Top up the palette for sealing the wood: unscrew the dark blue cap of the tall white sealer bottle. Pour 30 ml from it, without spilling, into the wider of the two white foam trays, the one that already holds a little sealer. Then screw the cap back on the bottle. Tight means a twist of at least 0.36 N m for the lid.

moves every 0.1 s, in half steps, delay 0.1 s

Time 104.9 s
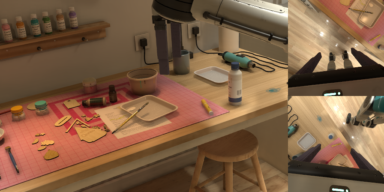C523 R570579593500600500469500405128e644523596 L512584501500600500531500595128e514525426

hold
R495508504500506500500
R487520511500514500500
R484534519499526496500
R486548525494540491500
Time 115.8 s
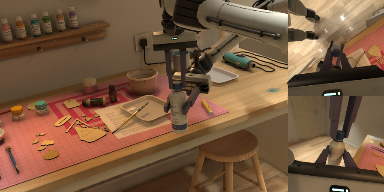C523 R513631525455525414412500547051e607576600 L517614533501600500400501491028e524539458

R500500500501500497500 L502498499500396500500e505484502
R500500500 L500500500500396500500
L502500499499396503500
L502498499498396501500
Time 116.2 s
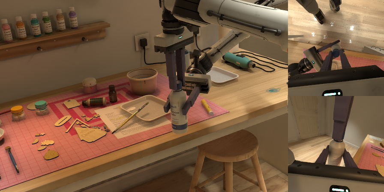C523 R513631525455526415412500547051e607576600 L517614533501600501437501422028e525536458

L500500500498398501500
L500500500498396501500
L502500499498396501500
L502498499498396501500
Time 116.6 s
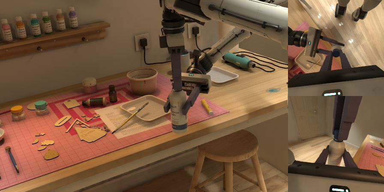C523 R513631525455525414412500547051e607576600 L517613533500600501511501401028e526534459

L502498499498396501500
L502498499498396501500
L502496499500400500500e503494501
L502494499500420500500
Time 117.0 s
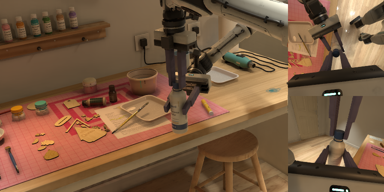C523 R513631525455525414412500547051e607576600 L517613533500600501579501438028e528531460

L500496500499442498500
L500498500499468498500
hold
hold
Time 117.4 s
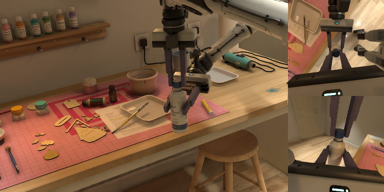C523 R513631525455526415412500547051e606576600 L517612533500600500596500470028e528530460

L500480500
L500462500
L500456500
R501500502 L500460500
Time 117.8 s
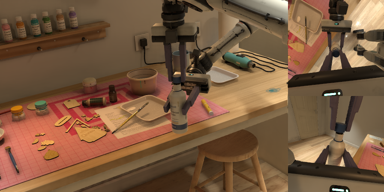C523 R513631525455526415412500547051e606576600 L517607533500600500595500470028e529528460

R496500517500502500500 L500474500
R492498535
R487500561501504497500e500486504
R481500583507508495500
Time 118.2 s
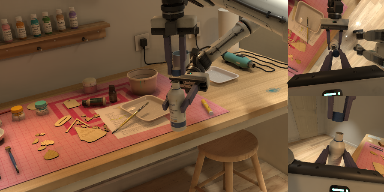C523 R512631531454526415412500548051e607575600 L517603533500600500595500470028e529526459

R482502595516508487500
R485504598522508480500
R489506597525508477500
R493508591527508476500
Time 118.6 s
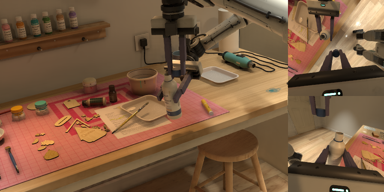C523 R508631552453542423416503553051e606569602 L517603533500600500595500470028e529526459

R497510585527508476500
R499512580527508476500e481460501
R502514575529506476500
R503514572530506477500
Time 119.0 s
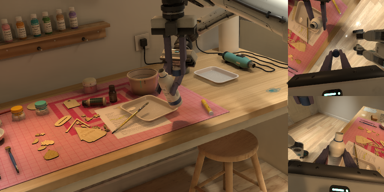C523 R507634570458565436420507559051e604560602 L517603533500600500595500470028e529526459

R506518571530506477500
R508518568530504477500
R508520564530504477500
R507520562530504477500
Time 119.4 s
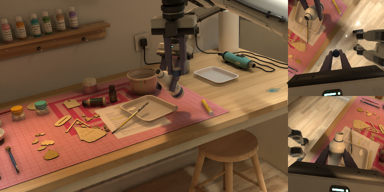C523 R509638586469583454423506564051e598554601 L517603533500600500595500470028e529526459

R508522559531504479500
R509522556531504479500e463476482
R508522553531504479500e462482481
R506522549531504479500e465500482
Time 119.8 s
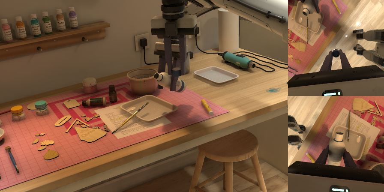C523 R510643599482595476426504567051e591550598 L517603533500600500595500470028e529526459

R510526541529502480500
R509524533525502482500
R505516524519502484500e472510483
R504510511513500489500
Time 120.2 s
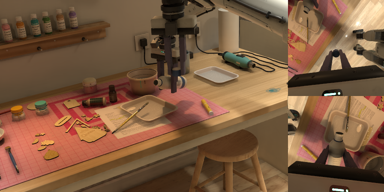C523 R512648607496600496428500569051e582550594 L517603533500600500595500470028e529526459

R504506505507500495500
hold
hold
hold
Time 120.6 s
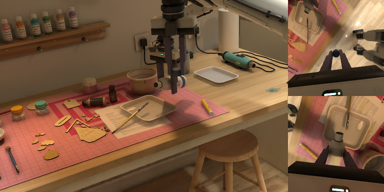C523 R513649608500600500428500569051e580552592 L517603533500600500595500470028e529526459

hold
hold
hold
R500500500
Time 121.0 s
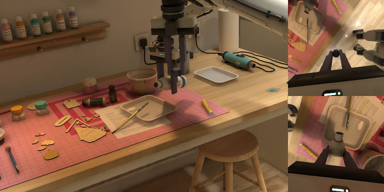C523 R513649608500600500428500569051e580552592 L517603533500600500595500470028e529526459

hold
hold
hold
hold
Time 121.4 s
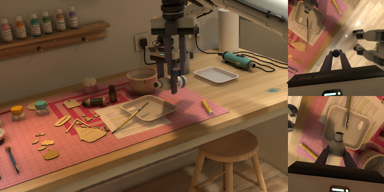C523 R513649608500600500428500569051e580552592 L517603533500600500595500470028e529526459

hold
hold
hold
hold
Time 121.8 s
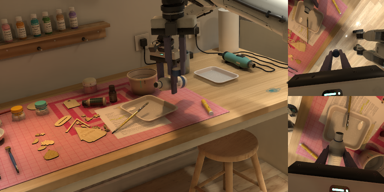C523 R513649608500600500428500569051e580552592 L517603533500600500595500470028e529526459

hold
hold
hold
hold
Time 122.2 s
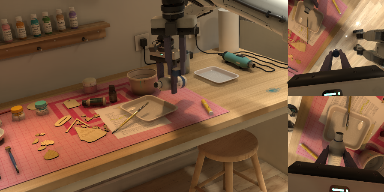C523 R513649608500600500428500569051e580552592 L517603533500600500595500470028e529526459

hold
hold
hold
hold
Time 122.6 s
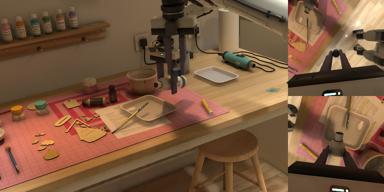C523 R513649608500600500428500569051e580552592 L517603533500600500595500470028e529526459

hold
hold
hold
hold
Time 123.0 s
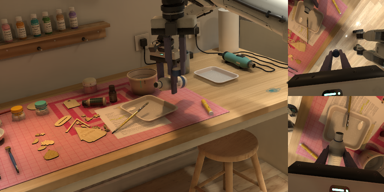C523 R513649608500600500428500569051e580552592 L517603533500600500595500470028e529526459

hold
hold
hold
R501504502508500493500
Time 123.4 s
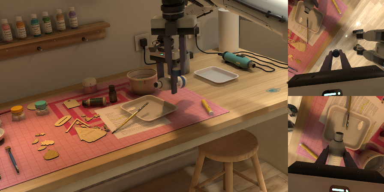C523 R513649608500600500428500569051e580552592 L517603533500600500595500470028e529526459

R504512505514500486500
R504514505514500486500
R504512505511500489500
hold
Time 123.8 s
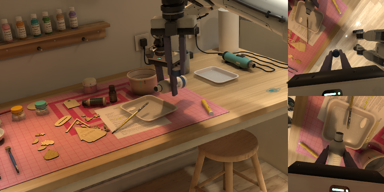C523 R513652609508599508428500569051e575553588 L517603533500600500595500470028e529526459

R502500499504500499500
R500498500502500499500
R500498500
hold
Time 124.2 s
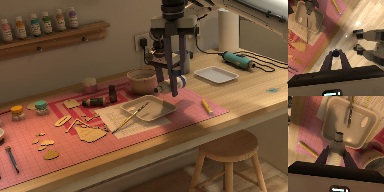C523 R513652609510599510428500569051e573554587 L517603533500600500595500470028e529526459

hold
hold
R501498502503500497500
R501498502506500493500e490510491
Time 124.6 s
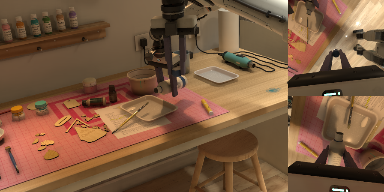C523 R513652609510599510428500569051e573554587 L517603533500600500595500470028e529526459

R501500502508500493500
R503500501507500495500
R502498499503500497500
R500498500
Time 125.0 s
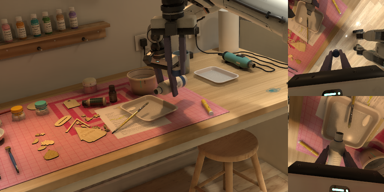C523 R514652610514598515428500569051e571555585 L517603533500600500595500470028e529526459

hold
hold
hold
hold
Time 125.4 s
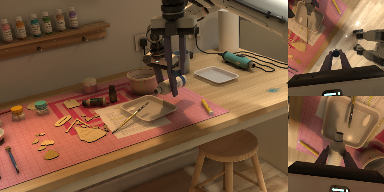C523 R514652610515598515428500569051e571555585 L517603533500600500595500470028e529526459

R500498500502500499500
R500498500504500499500
R500498500503500497500
R503498501503500497500
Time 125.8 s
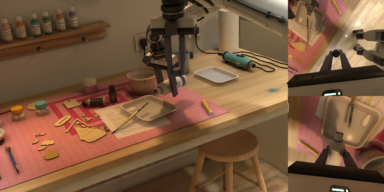C523 R514652610515597516428500569051e571555585 L517603533500600500595500470028e529526459

R503500501
hold
hold
hold
